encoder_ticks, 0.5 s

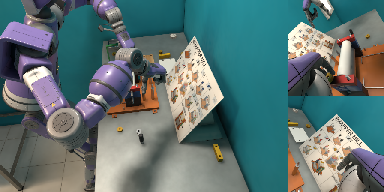R joints 82 64 -57 124 67 -68 27, 466 -181 233, 0 0 -100, 86 50 1, 61, tips 15 -6 125, 15 99 126, 6 43 74, -10 40 66. L joints 81 69 -76 136 67 -51 9, 357 121 158, 1 0 -100, -50 87 0, 44, tips 15 -9 124, 15 -94 124, 6 -43 74, -10 -41 66. Torso joints 467. Base. Camera 408 -870 878, 1 70 -71, 99 -9 -7
2986,2778,1398,3458,2810,1273,2352,61,15,-6,125,15,99,126,6,43,74,-10,40,66,2975,2828,1187,3600,2809,1464,2148,44,15,-9,124,15,-94,124,6,-43,74,-10,-41,66,467,0,0,2048

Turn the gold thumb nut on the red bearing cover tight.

2985,2781,1398,3459,2811,1275,2351,61,15,-5,125,15,99,126,6,43,74,-10,40,66,2986,2819,1198,3534,2872,1467,2074,37,15,-10,124,15,-80,125,6,-43,74,-9,-40,65,467,0,0,2048
